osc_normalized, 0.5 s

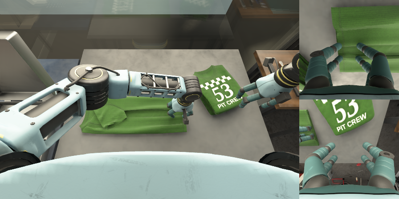R 332 -365 200, 0 1 -100, 0 -100 -1, 64, tips 18 -40 131, 19 39 131, -19 39 131, -19 -40 131. L 353 -136 27, 0 0 -100, -1 100 0, 33, tips 19 25 131, 19 -25 131, -19 -25 131, -19 24 131. Base. Head 0 64. Camera 115 -3 659, 43 0 -90, 0 -100 0

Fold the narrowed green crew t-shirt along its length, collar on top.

[0.000, 0.000, 0.000, 0.000, 0.000, 0.000, -0.14, 0.000, 0.000, 0.000, 0.000, 0.000, 0.000, 0.000, 0.000, 0.000, 0.000, 0.000, 0.000, 0.000, 0.001, -0.034, 0.000, 0.000, 0.000, 0.40, 0.000, 0.000, 0.000, 0.000, 0.000, 0.000, 0.000, 0.000, 0.000, 0.000, 0.000, 0.000, 0.000, 0.000, 0.000, 0.000, 0.000]
